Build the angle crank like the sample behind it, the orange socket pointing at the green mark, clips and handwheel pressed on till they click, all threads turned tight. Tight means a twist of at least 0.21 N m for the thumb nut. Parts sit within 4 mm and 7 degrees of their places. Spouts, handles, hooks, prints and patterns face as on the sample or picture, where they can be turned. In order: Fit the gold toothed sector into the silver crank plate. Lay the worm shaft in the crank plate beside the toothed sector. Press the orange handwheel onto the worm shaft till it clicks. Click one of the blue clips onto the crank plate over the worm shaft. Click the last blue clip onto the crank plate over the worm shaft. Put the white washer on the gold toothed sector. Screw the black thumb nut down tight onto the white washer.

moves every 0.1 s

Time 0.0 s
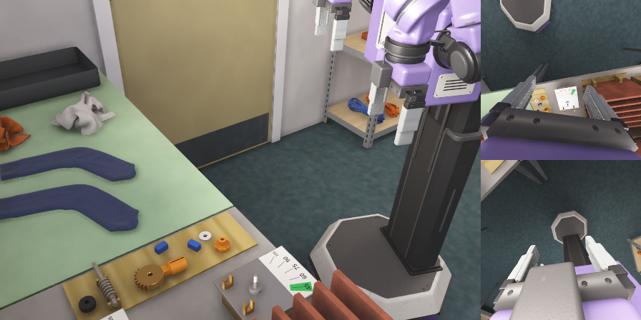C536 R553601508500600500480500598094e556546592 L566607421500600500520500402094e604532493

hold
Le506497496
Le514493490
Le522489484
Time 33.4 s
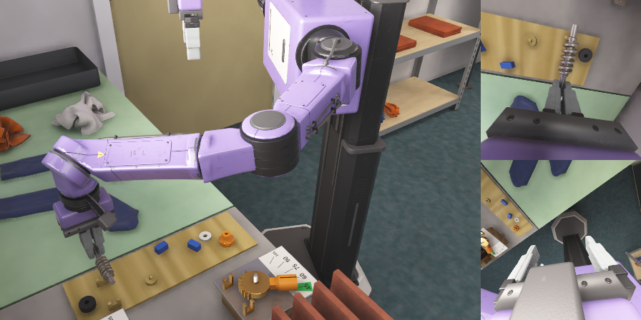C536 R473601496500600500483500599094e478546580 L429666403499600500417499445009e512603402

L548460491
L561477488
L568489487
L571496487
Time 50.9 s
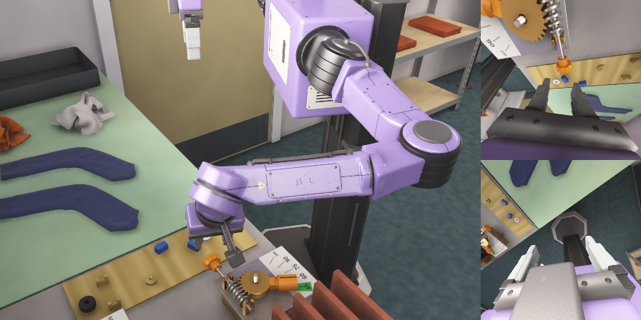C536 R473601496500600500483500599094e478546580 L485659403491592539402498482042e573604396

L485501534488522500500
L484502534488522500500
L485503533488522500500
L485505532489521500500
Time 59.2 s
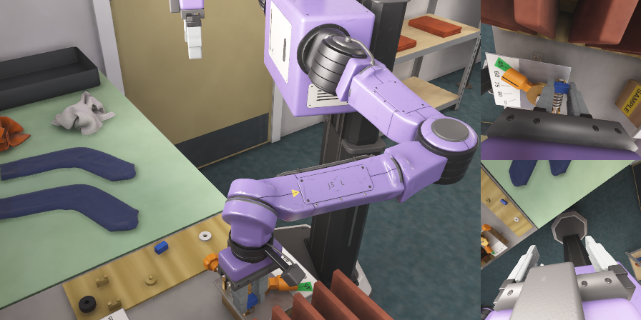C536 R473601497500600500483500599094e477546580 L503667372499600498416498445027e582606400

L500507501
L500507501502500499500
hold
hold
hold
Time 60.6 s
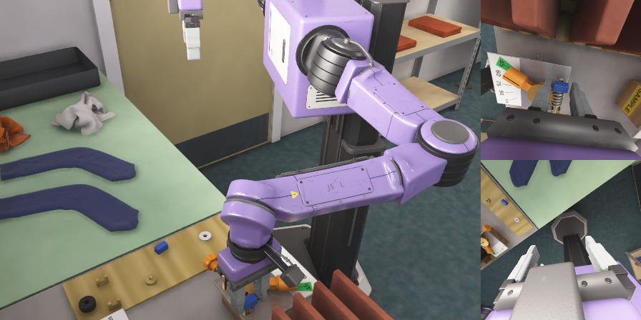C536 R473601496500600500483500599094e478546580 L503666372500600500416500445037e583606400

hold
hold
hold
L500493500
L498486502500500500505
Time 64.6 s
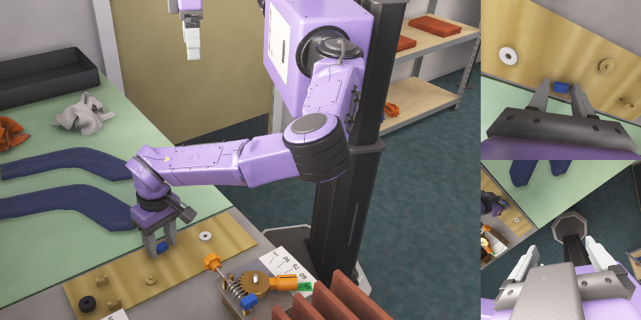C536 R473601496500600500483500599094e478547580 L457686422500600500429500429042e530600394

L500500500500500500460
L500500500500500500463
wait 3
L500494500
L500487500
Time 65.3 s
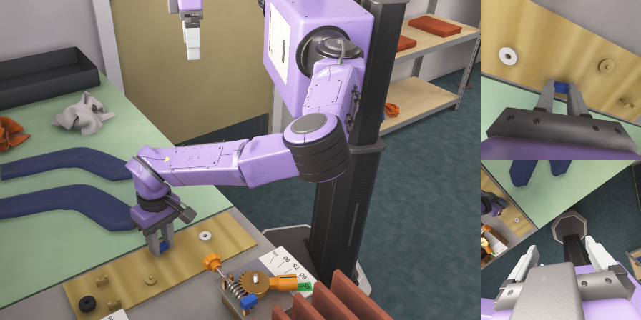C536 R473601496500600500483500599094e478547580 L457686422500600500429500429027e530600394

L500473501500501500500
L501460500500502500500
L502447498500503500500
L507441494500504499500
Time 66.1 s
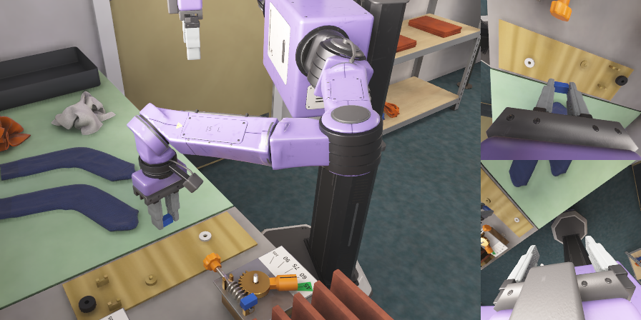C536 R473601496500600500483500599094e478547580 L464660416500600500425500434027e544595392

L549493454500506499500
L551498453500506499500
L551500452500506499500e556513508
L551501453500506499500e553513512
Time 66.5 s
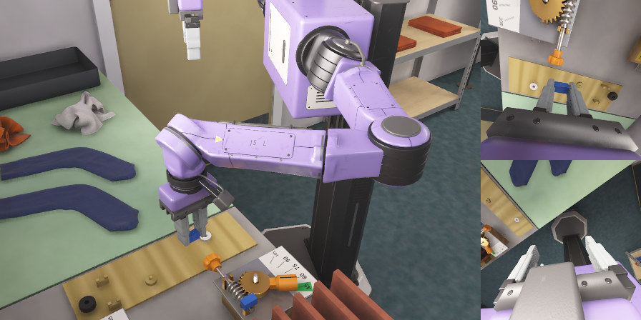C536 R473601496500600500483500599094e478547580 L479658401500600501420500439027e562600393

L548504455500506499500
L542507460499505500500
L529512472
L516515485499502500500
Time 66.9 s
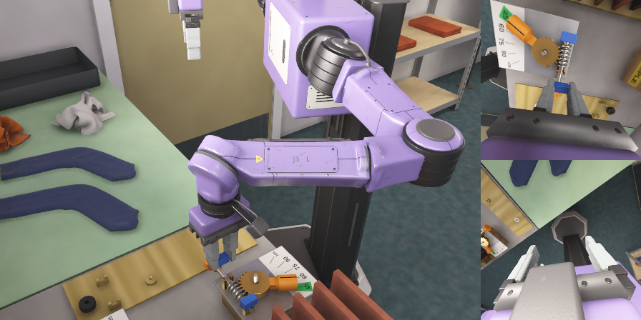C536 R473601496500600500483500599094e478546580 L492660388500600500417500444027e576604397

L506512494
hold
hold
hold
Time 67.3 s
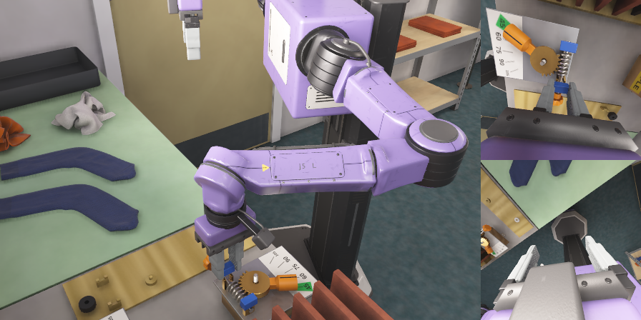C536 R473601496500600500483500599094e478546580 L494663387500600500417500445027e577604397

hold
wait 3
L501503500
L502507499
L503510498
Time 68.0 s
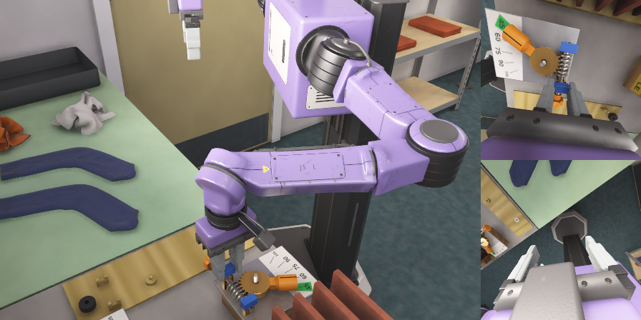C536 R473601496500600500483500599094e478546580 L494664387500600500417500445027e577604397

L502511499
L501510499
L500509500
hold
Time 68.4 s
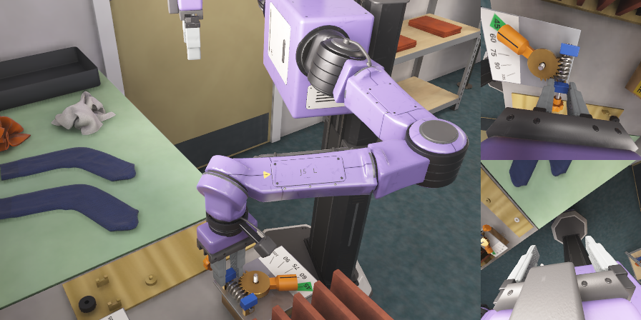C536 R473601496500600500483500599094e478546580 L494666386500600500417500445027e577605397

hold
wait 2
L500509500
L500513500
L500516500
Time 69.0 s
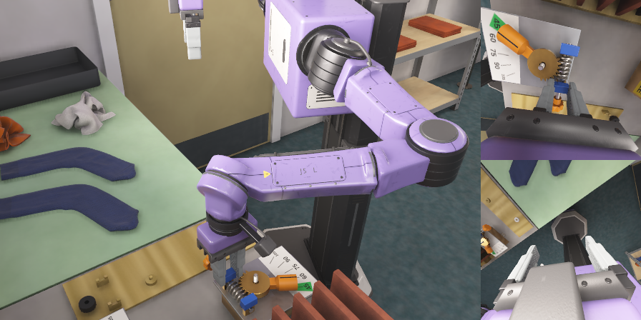C536 R473601496500600500483500599094e478546580 L494666386499600499417499445027e577605397

L501519500
hold
L501518500
L501513500
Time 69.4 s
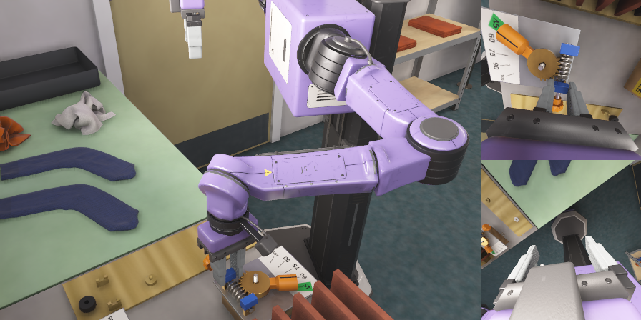C536 R473600497500600500483500599094e478546580 L494666386499600498417498445027e577605397

L501508500
L501503500
L501499500502501499500
hold
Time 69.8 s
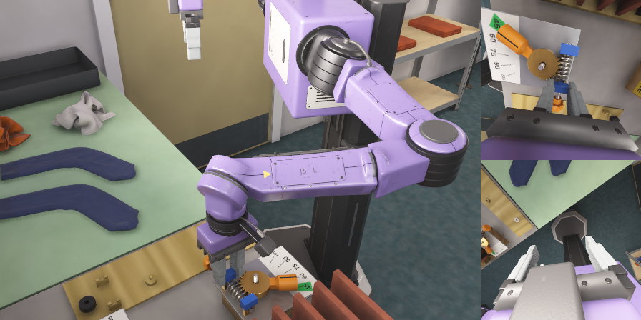C536 R473601496500600500483500599094e478547580 L494666386500600499417499445027e577605397

hold
L500499501
hold
hold
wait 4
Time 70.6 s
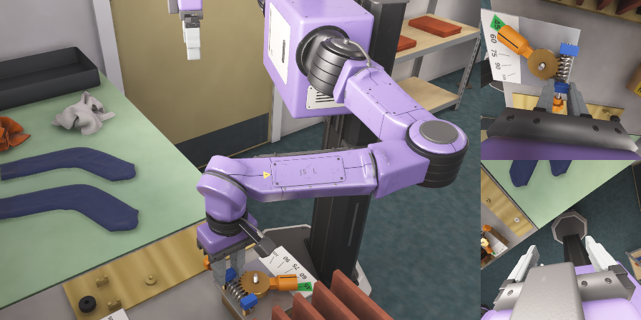C536 R473601496500600500483500599094e478546580 L494666386500600500416500445027e577605397

hold
L500495500
L500492500
L500495501
L501501501
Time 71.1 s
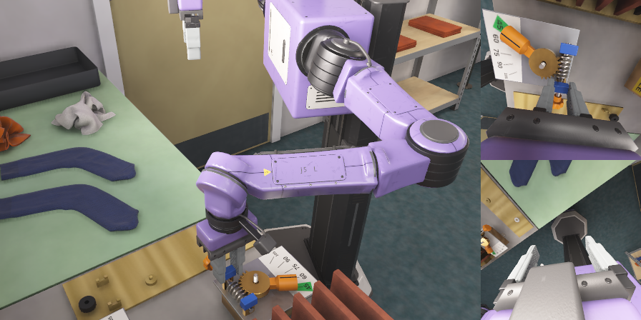C536 R473601496500600500483500599094e478546580 L494665386500600500416500445027e577605397

L501507500
L500509500
L500507500
hold
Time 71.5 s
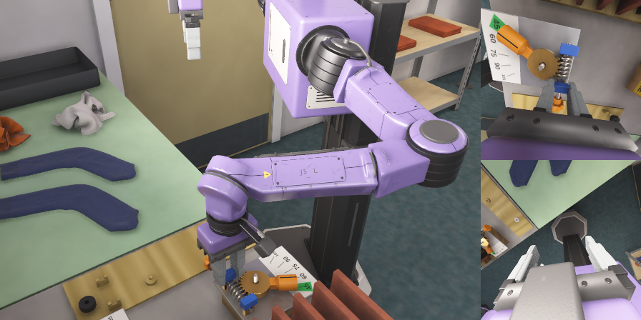C536 R473601496500600500483500599094e478546580 L494666386500600500416500445027e577605397

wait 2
L500506500
L500509500
L500512500
L500515500
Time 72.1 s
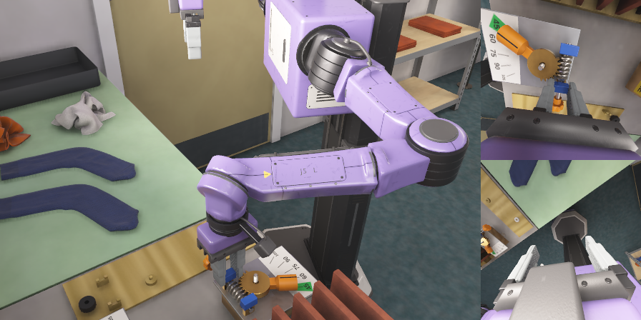C536 R473600497500600500483500599094e478546580 L494666386499600500416499445027e577605397

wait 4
L500516500
L500517500
hold
hold
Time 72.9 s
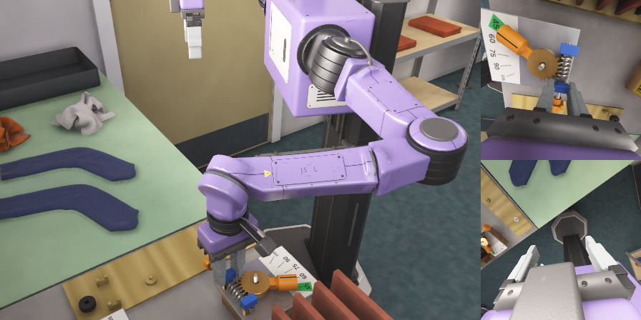C536 R473600497500600500483500599094e478546580 L494666386499600499416499445027e577605397

hold
L500518500
L500519500
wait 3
L500520500
L500521500
hold
hold
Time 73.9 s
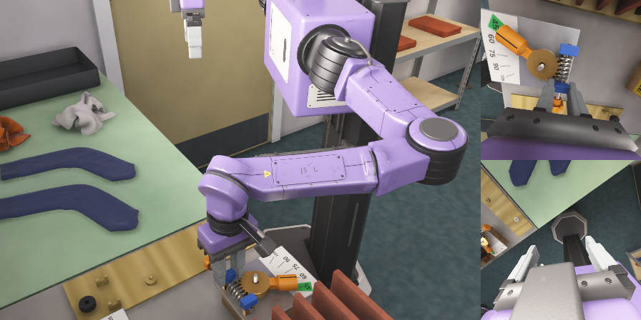C536 R474600497500600500483500599094e478546580 L494667386499600499416499445027e577605397

hold
L500512501
L500504501
L500501501
L500499501
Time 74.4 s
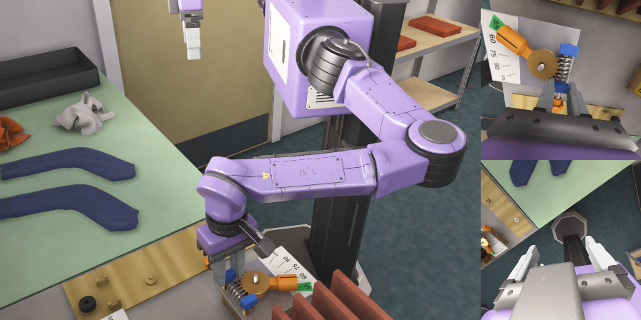C536 R473601496500600500483500599094e478547580 L494667386500600500416500445027e577605397

L500498501
hold
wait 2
L500498501500500500510
hold
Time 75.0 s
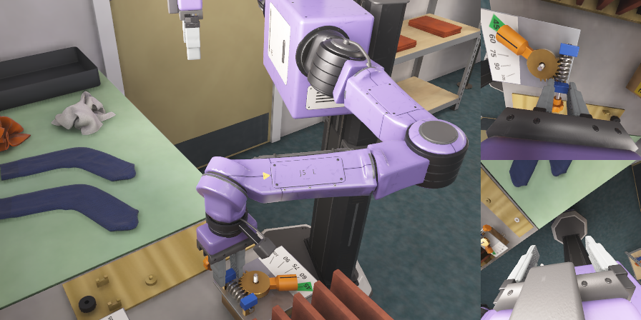C536 R473601496500600500483500599094e478546580 L494667386500600500416500445035e577605397

hold
hold
hold
hold
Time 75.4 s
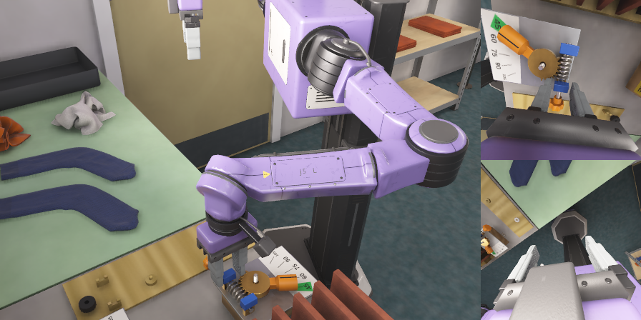C536 R473601496500600500483500599094e478546580 L494666386500600500416500445037e577605397

hold
L500494500
L499487503500499500506
L496481514500494500500
L492480528500489500500
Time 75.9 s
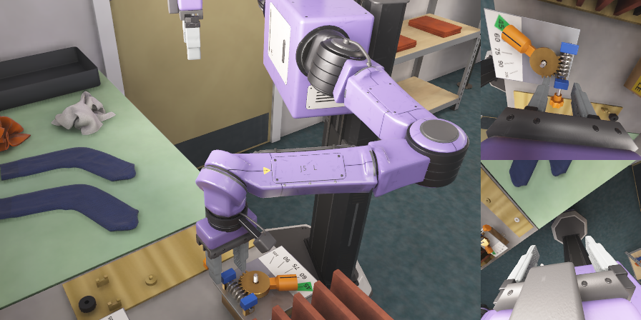C536 R473601496500600500483500599094e478546580 L494663387500600500417500444043e577604397

L486485545500483500500
L482492557500478500500
L480497564500476500500
L480500567500474500500
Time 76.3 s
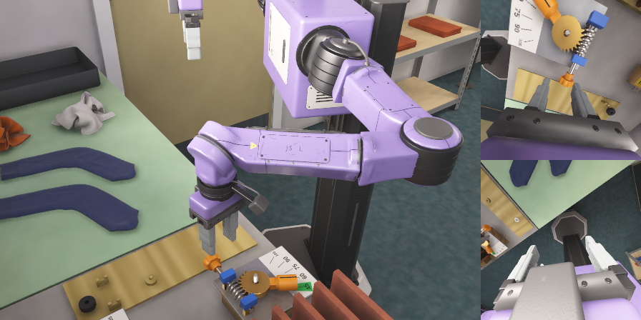C536 R473601496500600500483500599094e478546580 L489659403500600500430500428043e573602395

L480502567501474500500
L481505565501474500500
L483512558501474500500
L485520550501474500500
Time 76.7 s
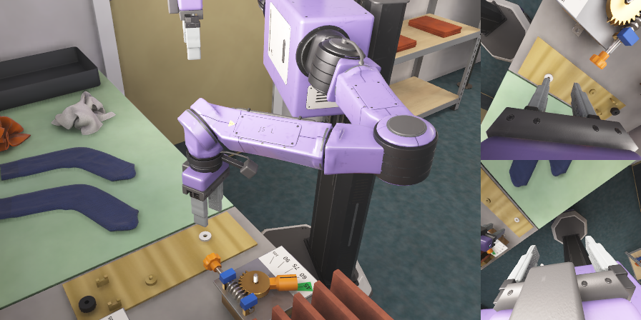C536 R473601496500600500483500599094e478546580 L483661423500600500453500412043e561600393

L489533535501475500500
L493542521501476500500
L497541510501481500500
L499533503500486501500
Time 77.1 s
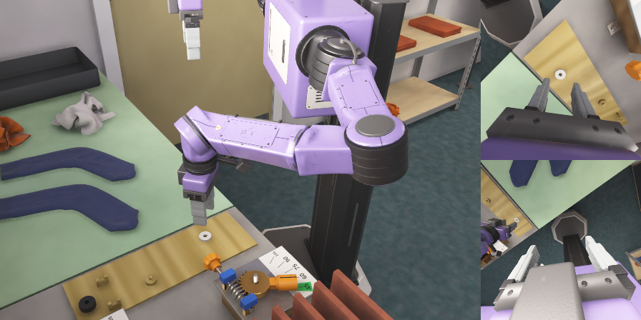C536 R473601496500600500483500599094e478546580 L480672432501600500477500403043e552599392

L500520501500492501500
hold
L501504500
hold
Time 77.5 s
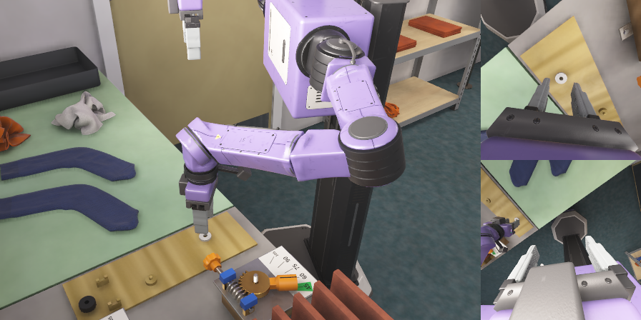C536 R473601496500600500483500599094e478546580 L480677432500600500484500401043e551600392

hold
hold
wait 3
L500505500
L500511500
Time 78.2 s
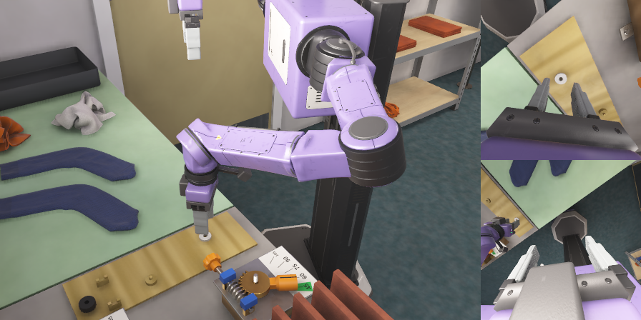C536 R473601496500600500483500599094e478546580 L480678432500600500484500401043e551600392

L500520501
L500524501
L500524501
L500520500
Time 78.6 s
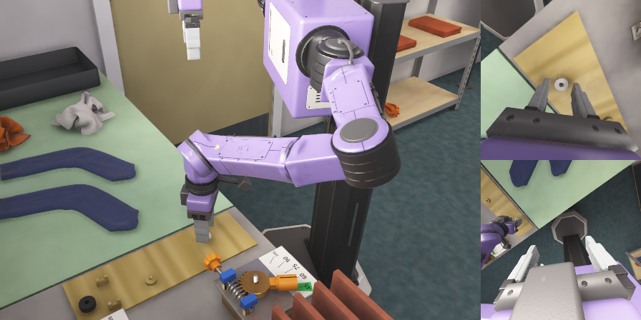C536 R473601496500600500483500599094e478546580 L480685432500600500484500401043e548600392

L500513500
hold
hold
L500500500500500500460
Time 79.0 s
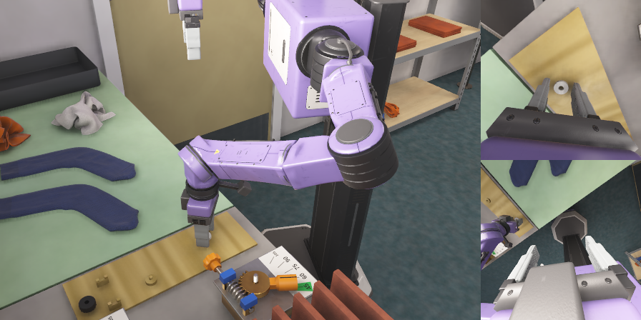C536 R473601496500600500483500599094e478546580 L480687432500600500484500401043e547601392

L500500500500500500460
L500500500500500500462
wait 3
L500494500500499500500
L500486500500497500500
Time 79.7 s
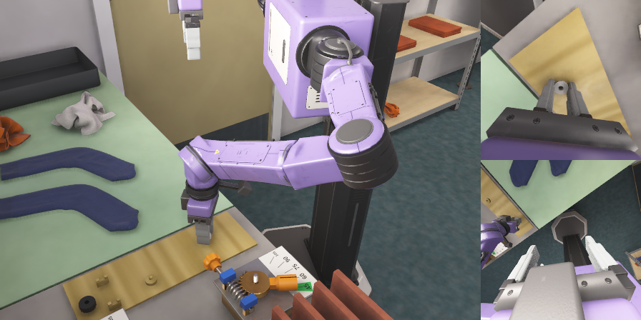C536 R473601496500600500483500599094e478546580 L480687432500600500484500401027e547601392

L500470500500494500500
L500457500500491500500
L502444497500488500500
L505438492500485499500
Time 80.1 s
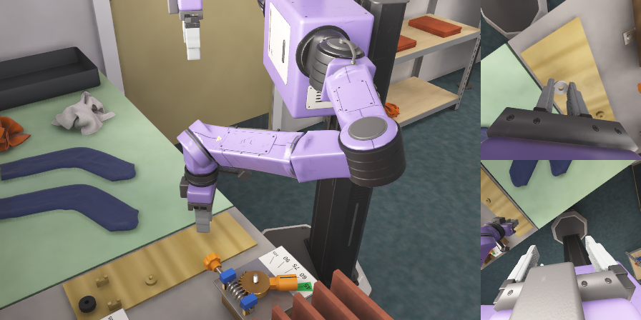C536 R473601496500600500483500599094e478546580 L480678432499600500490500400027e552599392

L512443480500482499500
L519453467500479499500
L527470453500477499500
L532484444500476499500e553510513
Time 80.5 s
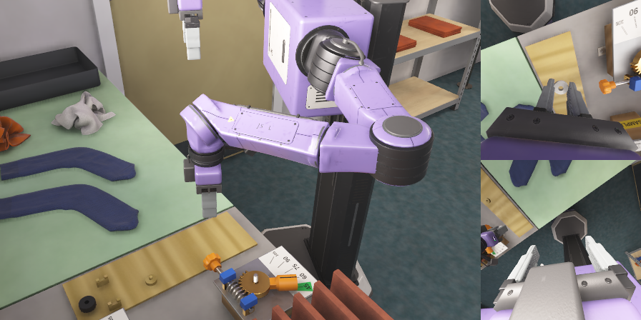C536 R473601496500600500483500599094e478546580 L485660424500600501513501401027e564601393

L535494439500476499500e553508516
L536498437499476499500e550508518
L537499437499476499500e545507519
L536500437499476500500
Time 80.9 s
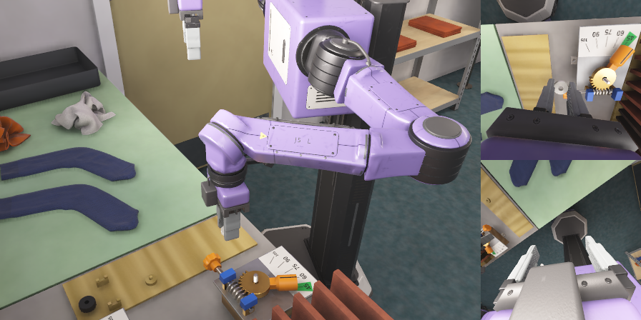C536 R473601496500600500483500599094e478546580 L495658405500600501538501407027e579603398

L535502440499477500500
L531504446499479500500
L523509461500484499500
L514512477500490499500
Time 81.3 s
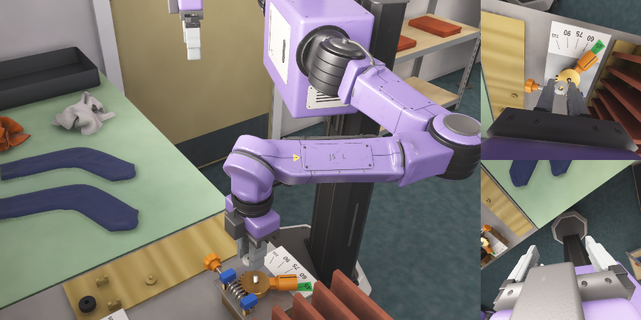C536 R473601496500600500483500599094e478546580 L505659387500600500558501419027e588605403

L507510489
L502506496499498500500
hold
hold
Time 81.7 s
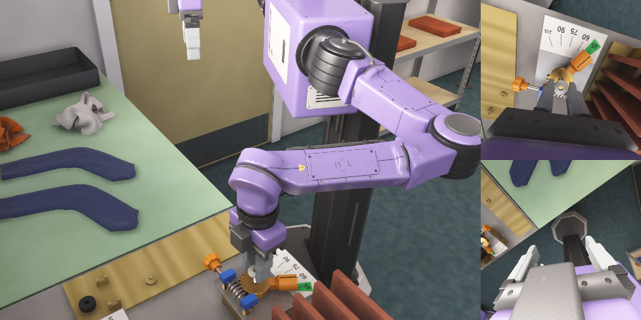C536 R473601496500600500483500599094e478546580 L507662385500600500562500421027e589605403

hold
hold
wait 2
L501503501
L501506501
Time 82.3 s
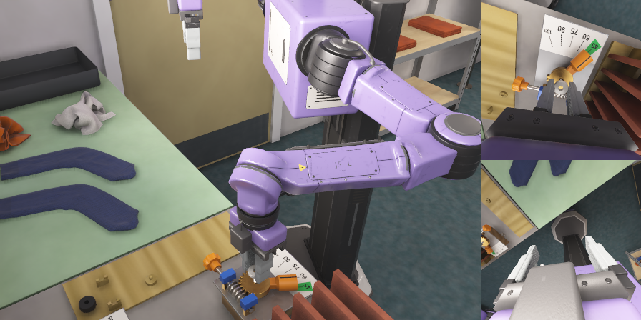C536 R473601496500600500483500599094e478546580 L507662385500600500562500421027e589605403

L501510501
L500513500
L500515500
L500515500
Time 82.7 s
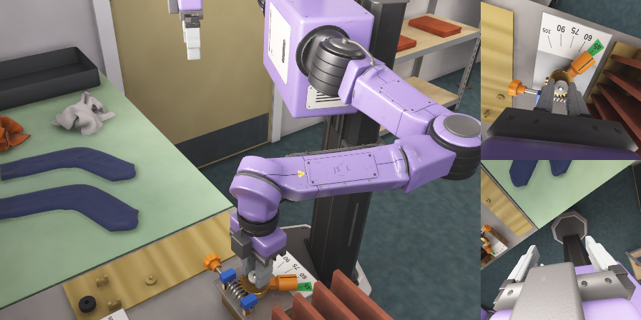C536 R473601496500600500483500599094e478546580 L507665385500600500562500421027e589606403

L500511500
L500506500
hold
hold
hold
